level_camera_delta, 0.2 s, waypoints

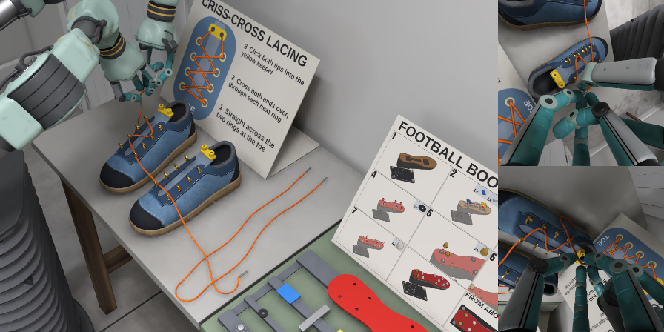R -239 820 1087, 23 93 29, 56 -37 74, 14, tips 0 -17 147, 12 7 146, -12 7 147. L -224 816 1106, -23 92 -32, -53 -39 -75, 10, tips 0 -28 101, 5 -2 144, -5 -2 144. Base. Camera 1000, 0 70 72, 100 0 0

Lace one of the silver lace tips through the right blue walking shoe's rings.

R500500500500500500486t500500500i490494496m509494496 L500500500500500500511t500500500i481500488m518505489 B500500500
